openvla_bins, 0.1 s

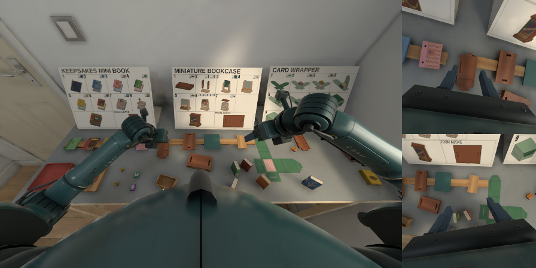R 205 6 474, -12 24 96, 96 -21 17, 80. L -180 30 595, 4 22 97, 100 -3 -4, 49. Base. Head 0 50. Camera 539, 0 -65 -76

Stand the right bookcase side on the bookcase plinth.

128 128 128 128 128 128 185 128 131 131 128 126 125 149 128 128 128 128 128
